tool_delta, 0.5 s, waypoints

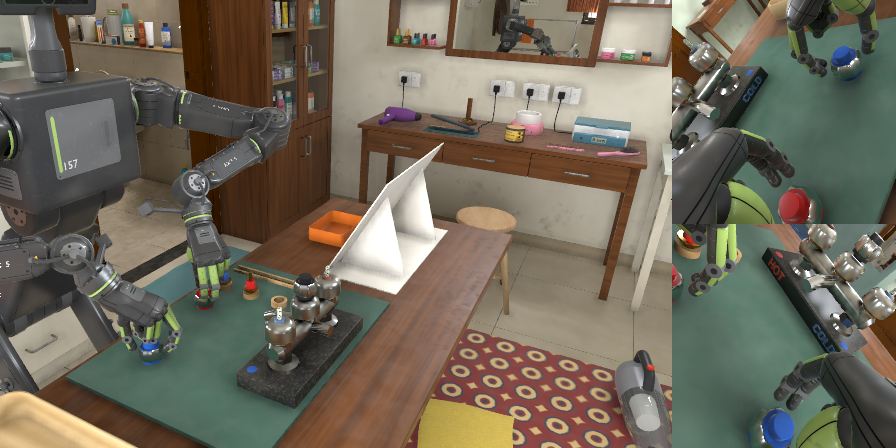R -324 608 825, 1 100 1, 100 -1 7, 48, tips 15 14 124, 24 78 126, 6 78 126, -10 42 57, -22 41 51. L -267 599 1011, -1 100 0, -50 -1 87, 49, tips 15 -14 125, 24 -78 126, 6 -77 126, -10 -43 57, -22 -41 52. Base. Camera 652, 1 40 92, 100 -3 0

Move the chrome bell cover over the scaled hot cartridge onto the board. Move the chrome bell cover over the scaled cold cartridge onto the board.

R483557419500500500548t500476500i500524500m500525500r500498506l501498508 L460456423500500500547t500522500i499476499m500475500r500502508l501502506 B500500500
